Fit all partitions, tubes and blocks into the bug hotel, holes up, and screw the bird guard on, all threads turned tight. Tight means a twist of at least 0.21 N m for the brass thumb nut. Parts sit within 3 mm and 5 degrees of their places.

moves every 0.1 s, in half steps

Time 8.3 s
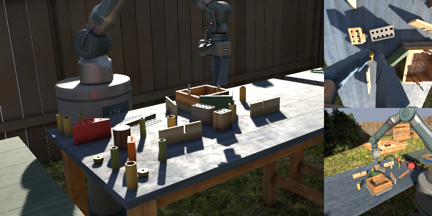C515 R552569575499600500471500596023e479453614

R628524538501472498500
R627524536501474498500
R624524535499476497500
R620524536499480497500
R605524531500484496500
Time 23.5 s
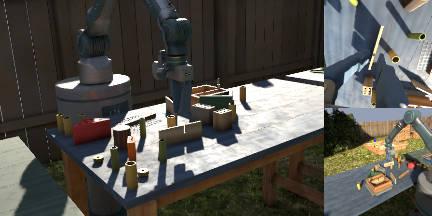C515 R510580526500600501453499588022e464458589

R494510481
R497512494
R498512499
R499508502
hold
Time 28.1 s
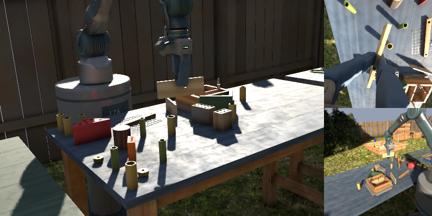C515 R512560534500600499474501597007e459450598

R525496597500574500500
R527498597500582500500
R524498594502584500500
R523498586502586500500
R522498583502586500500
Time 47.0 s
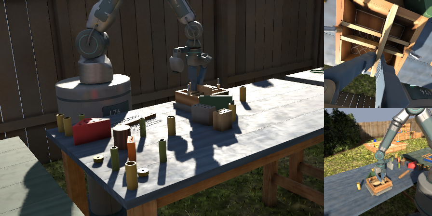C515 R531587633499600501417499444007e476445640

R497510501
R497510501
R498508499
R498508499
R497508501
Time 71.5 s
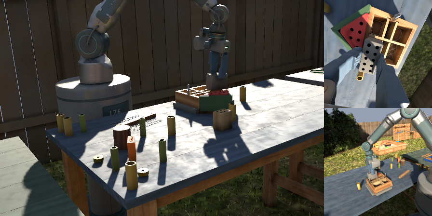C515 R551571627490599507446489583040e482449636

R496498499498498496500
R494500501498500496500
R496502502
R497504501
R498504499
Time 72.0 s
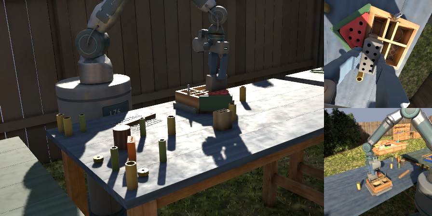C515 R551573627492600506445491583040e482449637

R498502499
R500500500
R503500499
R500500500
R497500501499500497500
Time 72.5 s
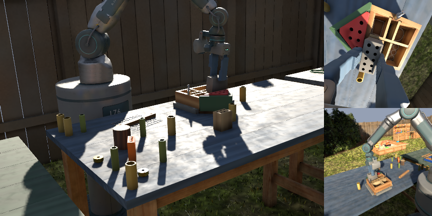C515 R551574627492600505445491583040e483450636

R496500502498500496500
R496500502496500495500
R496502502496500492500
R494502501496500492500
R494500501496500492500
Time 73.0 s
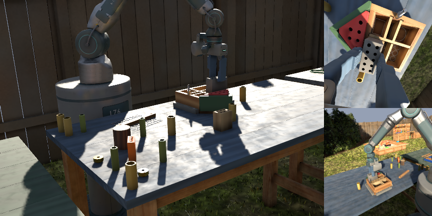C515 R551576627497600502445497583040e481449637

R494500501496500492500
R494502501496500492500
R494502501
R496502502
R497502501
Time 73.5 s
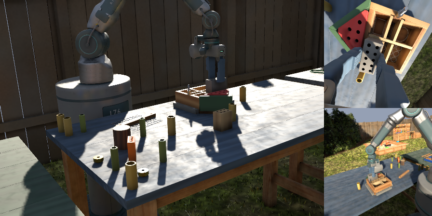C515 R550577627501600500445500583040e480448638

R497504501
R496504499
R496504499
R497504501
R497504501
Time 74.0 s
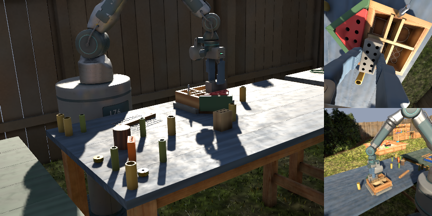C515 R550580627501600500445500583040e481449638

R497504501
R497506501
R498506499
R498506499
R498504499499500497500
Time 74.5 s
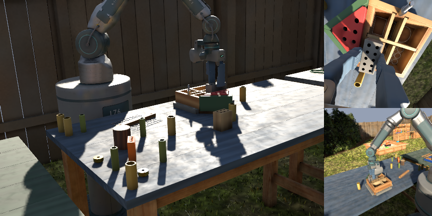C515 R550582627501600500445500583040e482450638

R497506501
R497506501
R497506501
R497502501
hold
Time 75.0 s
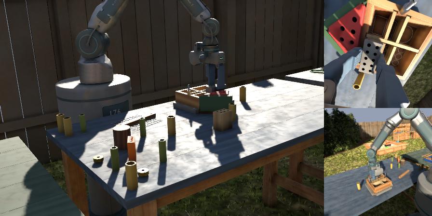C515 R550585627501600500445501583040e483451638

hold
R498496499
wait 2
R497496501500500500510
R496496502500500500504
hold
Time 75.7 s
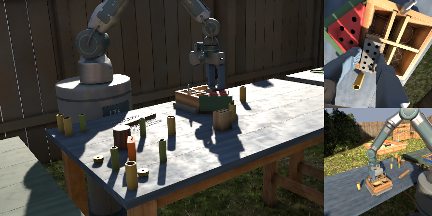C515 R550585627501600500445501583049e484451638

hold
hold
hold
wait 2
R497478501
R496460495
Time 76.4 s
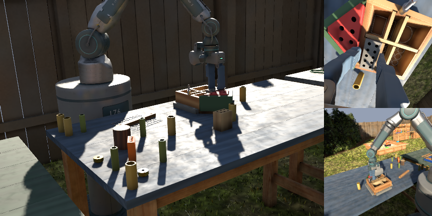C515 R550584628501600500445501583044e483450638

R495458475
R493472449500500500508
R493484418500498500500
R491488395
R490490377500498500500
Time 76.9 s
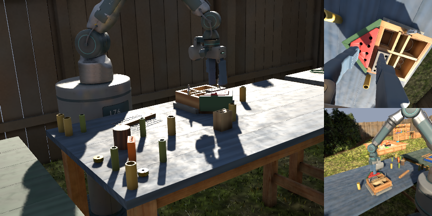C515 R549577612502600500444501583052e479448631

R489494368499498502500
R488496366
R489496365497496500500
R488498367
R488500369499498502500
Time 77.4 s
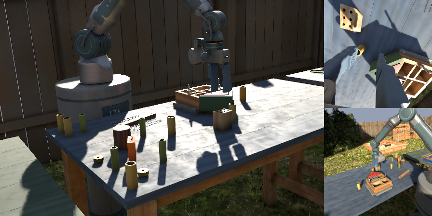C515 R547577579501600500442500581052e479453615

R490502384499498502500
R491502404
R494504431
R494504451
R496508472
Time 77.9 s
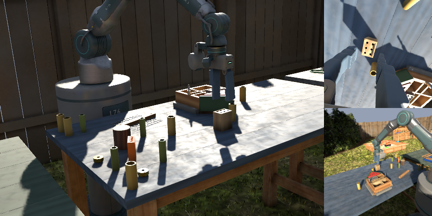C515 R545578556500600501441499581052e480461603

R498510486
R500510497
R500508500
hold
hold
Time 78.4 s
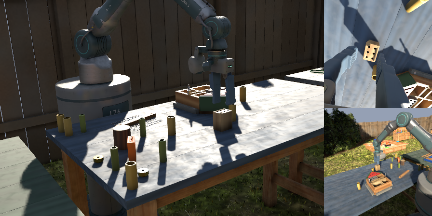C515 R545581554500600500441500581052e481462602

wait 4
R499498502
hold
hold
R499510502500498500500
R499524502
R499538502500498500500
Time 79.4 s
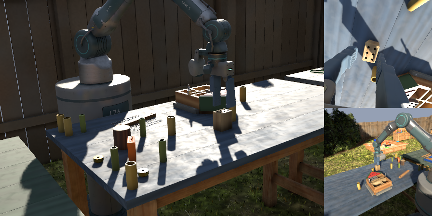C515 R545584554500600500441500580052e482463601

R500540500
R499536502
R500524500
R498512499
R500502497
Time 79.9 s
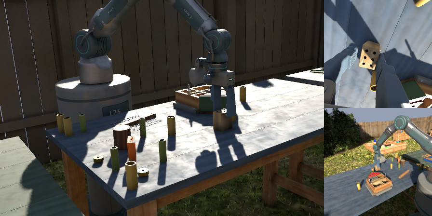C515 R545592554500600500440500580052e485467599

hold
hold
R499498502500500500460
R499498502500500500460
R499498502500500500460
R497496500
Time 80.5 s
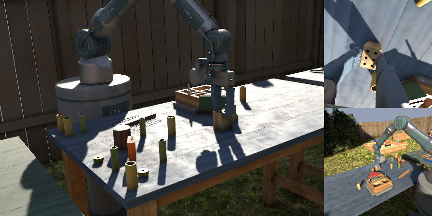C515 R546592554500600500440500580040e485468599

R497496500500500500460
hold
hold
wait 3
R499480502
R498462503
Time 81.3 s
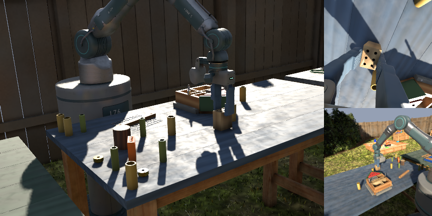C515 R546589554500600500440500580040e485467600

R496436509
R494420518503500500500
R493410532
R489412547504502501500
R485426569504502501500
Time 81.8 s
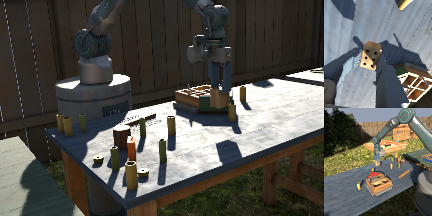C515 R544570562500600502441498581040e478456607

R481440586507502500500
R478460603507504500500
R474474615507504500500
R474488624507502500500
R475496625510502500500
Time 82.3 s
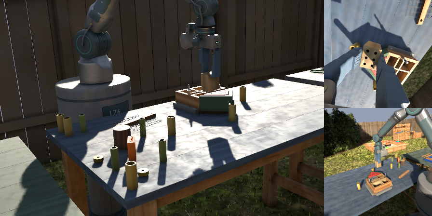C515 R539563589501600507443495582040e469445621

R475502622510504500500
R477506613507504500500
R479510597506502499500
R484514574
R490522544504500501500
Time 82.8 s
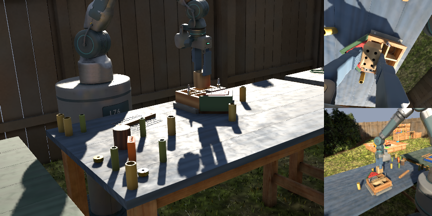C515 R534565614501599511445491583040e465440631

R494526520
R497524505
R497516501
R497508501
R497506501
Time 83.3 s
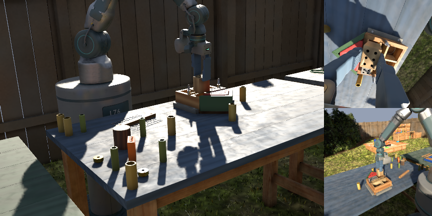C515 R534571615500599513445490583040e468441631

hold
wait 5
R497498498
hold
hold
R497496501
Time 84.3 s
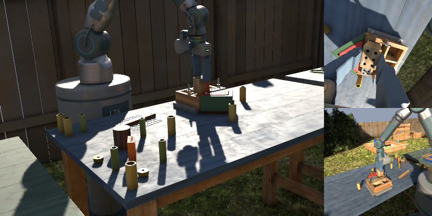C515 R534571615500599512445490583040e468441630

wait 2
R500500500
R500502500
R500504500
R497504501
R497504501
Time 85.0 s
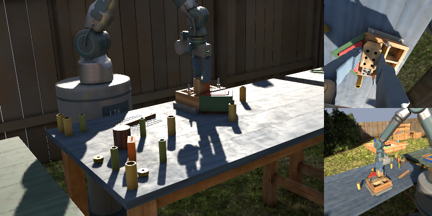C515 R534573615500599513445490583040e469442630

R496504499
R498502496
R498502496
hold
R497500501
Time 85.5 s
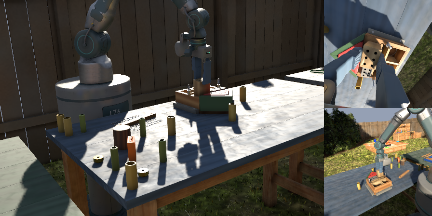C515 R534574614500599513445490583040e470443630

R496502502496500499500
R498504503493500500500
R498504503490500501500
R498502503490500501500
R498502503491500499500
